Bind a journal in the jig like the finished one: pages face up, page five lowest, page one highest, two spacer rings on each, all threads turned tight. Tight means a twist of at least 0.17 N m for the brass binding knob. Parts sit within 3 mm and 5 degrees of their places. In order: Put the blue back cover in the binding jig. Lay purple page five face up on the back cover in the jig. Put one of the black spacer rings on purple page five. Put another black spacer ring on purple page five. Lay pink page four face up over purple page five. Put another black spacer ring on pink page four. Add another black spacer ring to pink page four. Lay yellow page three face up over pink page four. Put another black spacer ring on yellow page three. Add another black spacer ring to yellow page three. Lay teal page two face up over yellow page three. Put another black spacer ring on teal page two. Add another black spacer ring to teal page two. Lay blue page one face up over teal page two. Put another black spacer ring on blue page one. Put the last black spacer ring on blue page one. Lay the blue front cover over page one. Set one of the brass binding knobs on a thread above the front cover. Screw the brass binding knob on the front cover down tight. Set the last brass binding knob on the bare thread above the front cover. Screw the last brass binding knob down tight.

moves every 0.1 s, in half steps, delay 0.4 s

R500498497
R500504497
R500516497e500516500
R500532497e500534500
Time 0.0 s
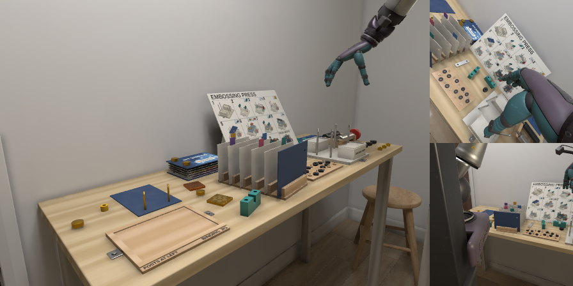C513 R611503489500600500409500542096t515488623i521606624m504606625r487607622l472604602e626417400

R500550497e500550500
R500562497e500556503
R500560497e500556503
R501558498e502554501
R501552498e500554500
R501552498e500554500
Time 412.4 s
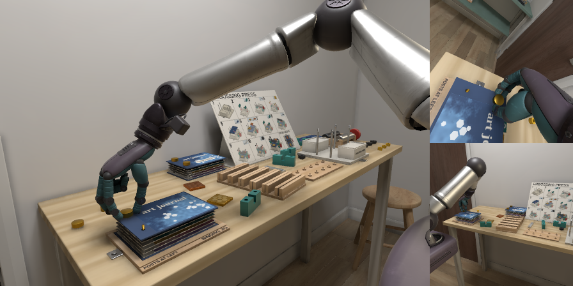C513 R454561374499600500413500451020t515529624i524563626m506564626r490540566l479539560e558475388

R503498499500538500500l501500498
R503498497500538500500r500500497l500500498
R502498494501538498500
R502498494501538498500t509536482i490479491r500501497l500500498
R501498496500536500500
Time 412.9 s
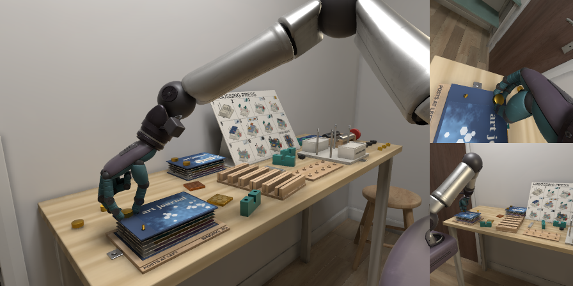C513 R454561374499600500405500468013t513532624i528560625m505561625r490540561l479540556e558470383

R503498499502526501500t513537481i493478490r500501498l500501498
hold
Ri502479491m501478489r500501499
Rt497520489i503484494m500483492l500501499
Ri501483493r499501499
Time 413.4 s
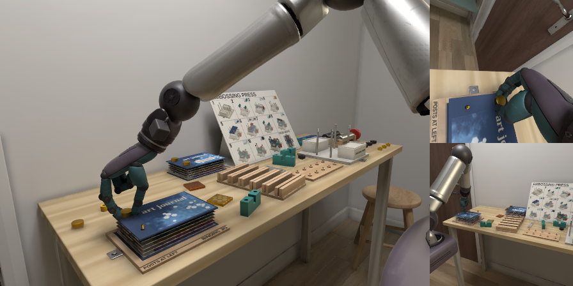C513 R454561373500600499400500494015t510531624i519561625m504563626r490541558l479540553e555460372

Ri498481492m502484492r499501499
R509502505t494519489i499480492m503483491
R507504504m503483491
R503504503t495520488i500480491
R501504503i500479491m504483491
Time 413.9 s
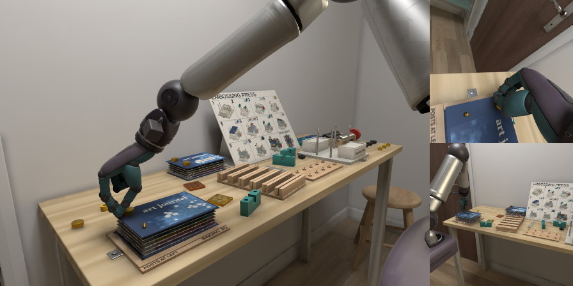C513 R453560373499600500400499498000t526551617i519555624m502557624r490542556l478542551e554458368

R500502500
R499502497t493522487m501483491
R501500496t493523486i496479490
R502498494i496478490m498484491
R504492495t494524486m498486492
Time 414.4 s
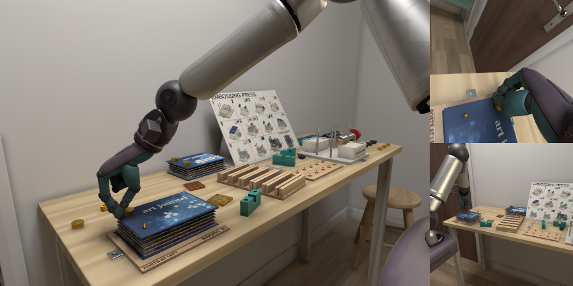C513 R452560373499600500400499499000t528550618i522554625m504554624r490542556l478542551e553459368

R508486496r500501500
R509480499t494525485i495476489
R510480501
hold
Rt494525485i495474488
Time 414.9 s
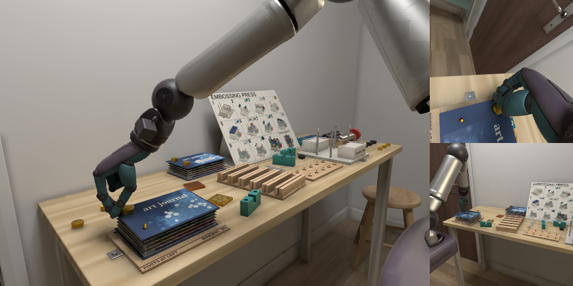C513 R451559373499600501400499499000t528550619i523555626m506546621r490543556l478542551e552458368

hold
R502498501500500500500t493521487i495477490m500496498r500501498l500501499
Rt492514492i496481493m500499501l500501498
Rt491506496i496485495m500503503r500501498
Rt491498499i499489496m501506503r500501498l500501498
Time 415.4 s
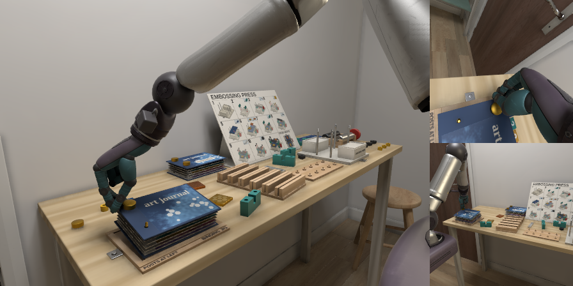C513 R451557372500600500400500499000t527551620i523555627m505541618r490543556l478542551e553457367

Rt492491502i504494499m501507504l500501499
Rt494493501i502497499r500499502l501499502
Rt495499500i500495499m500499500r500498504l501498504
R503498499t498504499m500499499r500498506l501498505
R500486500t499501500i500501500m500502500
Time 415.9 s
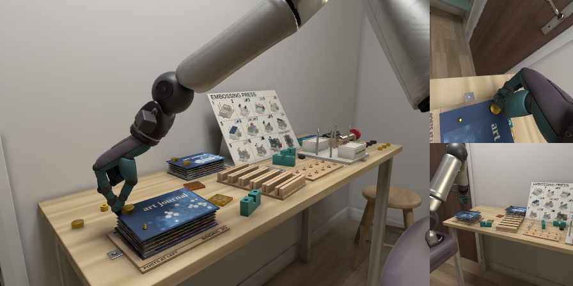C513 R451557373500600500400500499000t522546620i521553626m506548623r490544554l478543549e553457367

R495468503t499491502i502511501m500512501r500499504l501499504
R472464516500498500500t499482502i502520501m500518501r500499505l500500503
R440474532500496500500t499482502i501519500m500519501r500500504l500499505
R411498546500494500500i500513499r500500502l500498503
R396520554i500505499r500500502l500499503
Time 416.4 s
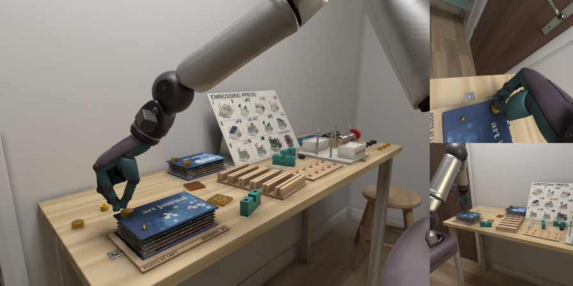C513 R451556372500600500400500499000t516540622i522551626m506551624r490542560l479541554e553457367

R396538554t500499500i500501499
R400550553
R421554540r500499501
R447554528
R472538515
